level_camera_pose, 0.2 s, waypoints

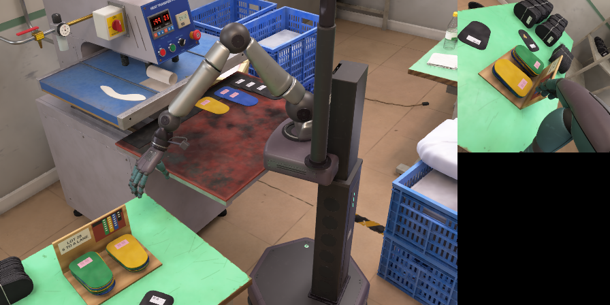R -316 1102 1371, -3 100 2, -68 0 -74, 96, tips 15 -18 120, 21 111 121, 4 111 123, -13 112 119, -28 110 98. Base. Camera 1296, -3 58 82, 100 5 0
R421775593497600502432500426096t500500500i500500500m500500500r500500500l500500500 B500500500

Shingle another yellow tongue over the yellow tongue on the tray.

R412779566497600502432499427096i500499501 B501500500
